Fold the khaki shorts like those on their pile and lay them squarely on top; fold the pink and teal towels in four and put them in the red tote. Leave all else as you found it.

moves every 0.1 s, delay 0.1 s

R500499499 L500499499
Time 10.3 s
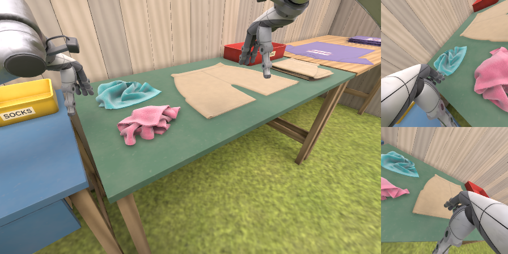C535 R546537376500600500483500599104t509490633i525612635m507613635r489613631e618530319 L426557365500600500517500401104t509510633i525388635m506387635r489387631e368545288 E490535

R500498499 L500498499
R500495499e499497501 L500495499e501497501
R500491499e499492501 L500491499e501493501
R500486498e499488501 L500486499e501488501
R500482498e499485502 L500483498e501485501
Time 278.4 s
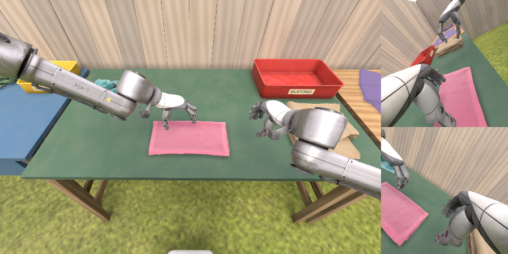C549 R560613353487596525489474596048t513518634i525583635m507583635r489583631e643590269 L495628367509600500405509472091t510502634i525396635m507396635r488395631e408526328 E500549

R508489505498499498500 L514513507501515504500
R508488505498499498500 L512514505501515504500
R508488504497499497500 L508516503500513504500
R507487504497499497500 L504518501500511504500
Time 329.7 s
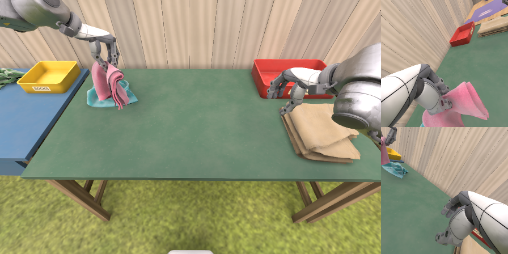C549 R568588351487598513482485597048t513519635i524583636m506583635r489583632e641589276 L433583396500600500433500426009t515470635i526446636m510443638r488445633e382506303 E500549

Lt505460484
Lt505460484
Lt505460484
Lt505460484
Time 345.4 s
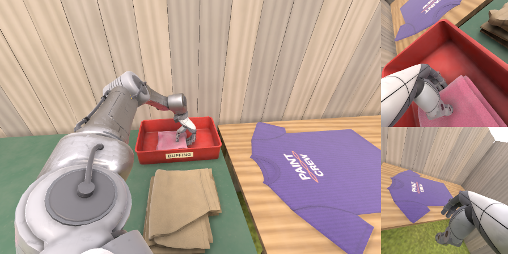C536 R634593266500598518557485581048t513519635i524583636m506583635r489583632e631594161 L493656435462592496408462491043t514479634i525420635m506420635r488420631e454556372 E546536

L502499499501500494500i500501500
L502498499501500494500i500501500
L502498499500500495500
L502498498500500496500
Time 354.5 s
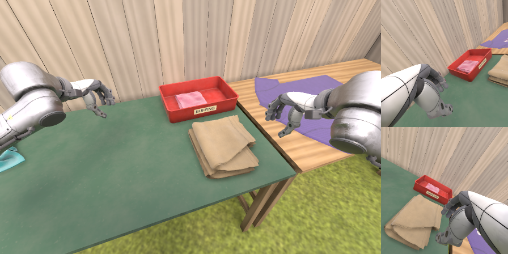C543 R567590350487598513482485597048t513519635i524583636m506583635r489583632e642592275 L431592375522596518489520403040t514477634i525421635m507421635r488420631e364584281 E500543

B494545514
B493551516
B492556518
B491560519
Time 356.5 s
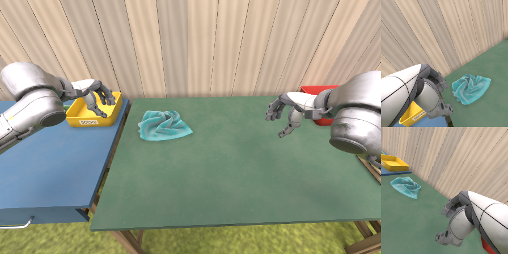C543 R568590350487598513482485597048t513519635i524583636m506583635r489583632e641592275 L431593375522596517489520403040t514477634i525421635m507421635r488420631e363584280 E500543

B494539512
B495532510
B497526508
B498519506
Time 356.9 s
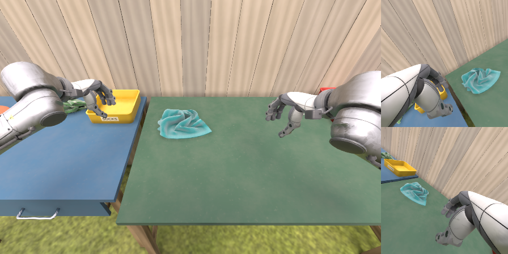C543 R568590351487598513482485597048t513519635i524583636m506583635r489583632e642592275 L431593375522596518489520403040t514477634i525421635m507421635r488420631e364584281 E500543

B498512504
B499506502
hold
hold
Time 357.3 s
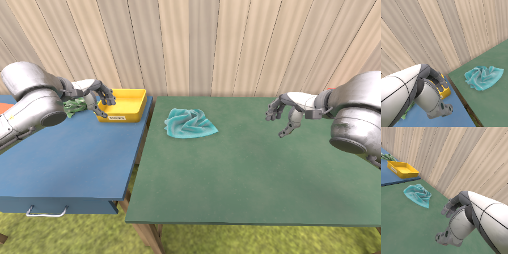C543 R568590350487598513482485597048t513519635i524583636m506583635r489583632e641592275 L431593375522596517489520403040t514477634i525421635m507421635r488420631e363584280 E500543

hold
hold
hold
R498501504500498500500t501506500i500496500m500497500r500496500
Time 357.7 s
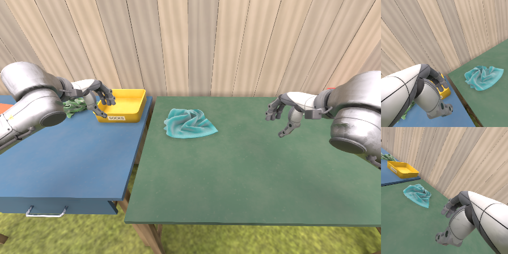C543 R568590351487598513481485597048t513519635i524583636m506583635r489583632e640592275 L431593375522596517489520403040t514477634i525421635m507421635r488420631e362584280 E500543

R496504510500495499500t501508500i500494500m500495500r500494500
R493508518500492499500m500495500
R491511523500490499500i500495500m500495500r500495500
R489513528501488499500t500506498i500496499m500498499
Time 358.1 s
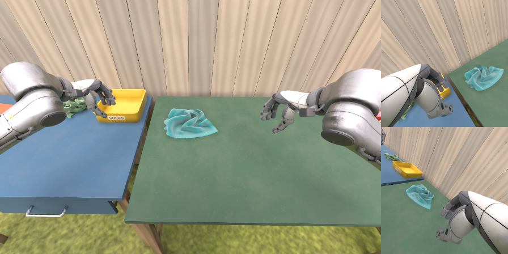C543 R565594358487599511471486595034t515526635i524577636m506577635r489577632e638593279 L431593375522596517489520403040t514477634i525421635m507421635r488420631e362584280 E500543

R487516531501486498500t500500499i500498500m500498500
R486517532501485498500t500499500
R486518533501485499500
R485520532501485499500m500499500
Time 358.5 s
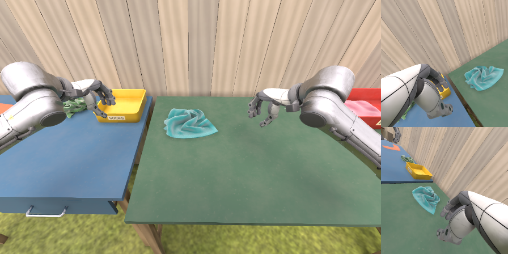C543 R559602373488599508449487585032t515527634i524575636m506575635r489575632e632593287 L431593375522596517489520403040t514477634i525421635m507421635r488420631e362584280 E500543

R485521531501485498500
R485521530501485498500
R484521530501485499500
R484523530501485499500
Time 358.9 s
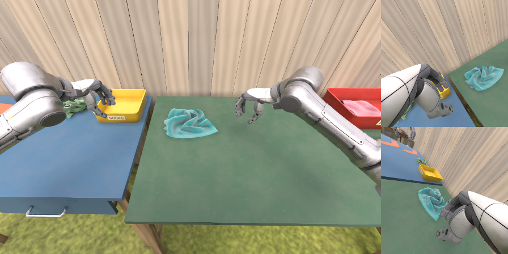C543 R553611385489599506433488574032t515526634i524575636m506575635r489575632e624593297 L431593375522596517489520403040t514477634i525421635m507421635r488420631e362584280 E500543

R483524531501485498500
R480525533501485498500
R478525534501485499500
R478527534502485499500
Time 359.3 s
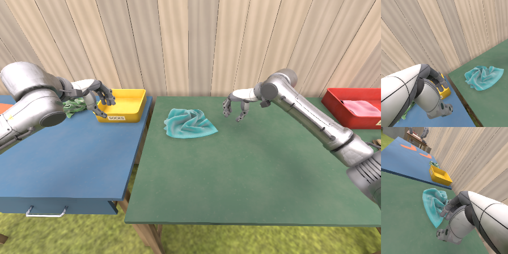C543 R544623400490599503417490555032t515526634i524575636m506575635r489575632e612592309 L431593375522596517489520403040t514477634i525421635m507421635r488420631e362584280 E500543

R479528533502485498500
R481530528501486498500
R484532523501486499500
R490534515502487499500
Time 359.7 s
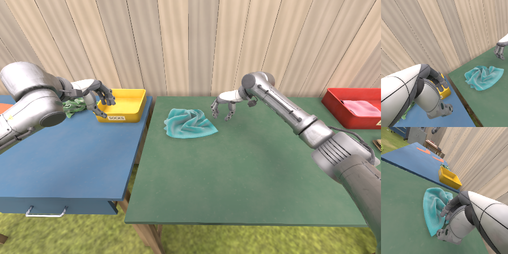C543 R537635411491600502408491538032t515526634i524575636m506575635r489575632e593589320 L431593375522596517489520403040t514477634i525421635m507421635r488420631e363584279 E500543

R494534508502488499500
R498533502501493499500
R500531499
R501525498
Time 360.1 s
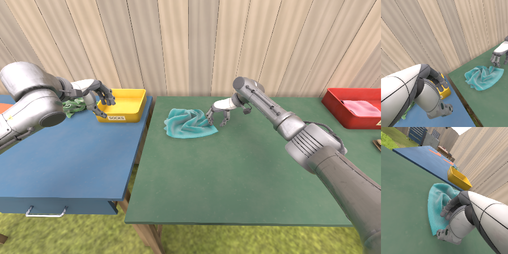C543 R535651414492600502404491527032t515526634i524575636m506575635r489575632e581589324 L431593375522596517489520403040t514477634i525421635m507421635r488420631e363584279 E500543

R501517498
R501508498
hold
hold
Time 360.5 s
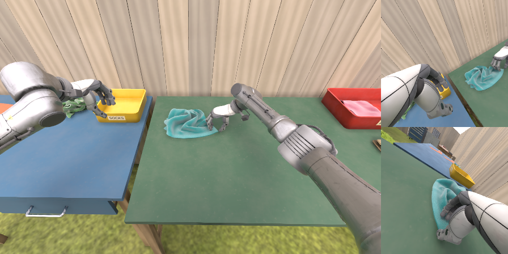C543 R536655414492600502404491527032t515526634i524575636m506575635r489575632e578590324 L431593375522596517489520403040t514477634i525421635m507421635r488420631e363584279 E500543

hold
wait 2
R501498497
R502498497
hold
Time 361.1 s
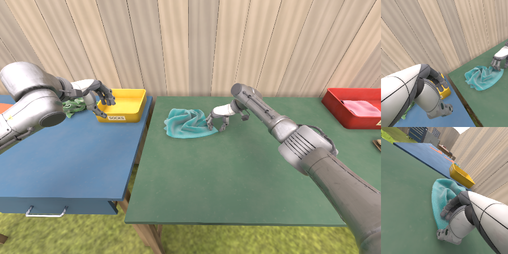C543 R536654414492600502404492528032t515526634i524575636m506575635r489575632e579590324 L431593375522596517489520403040t514477634i525421635m507421635r488420631e363584279 E500543

hold
hold
R501499497
R501502497501500501500
R501504498501500502500
